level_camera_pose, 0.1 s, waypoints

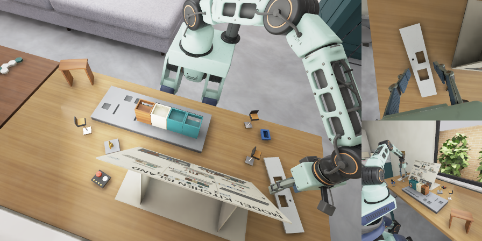R 383 638 147, -1 100 1, -100 -1 -7, 74. Base. Camera 679, 5 85 53, 100 -6 0
R596659287499600501400499493074 B500500500

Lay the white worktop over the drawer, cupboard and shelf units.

R596662286499600501400499493074
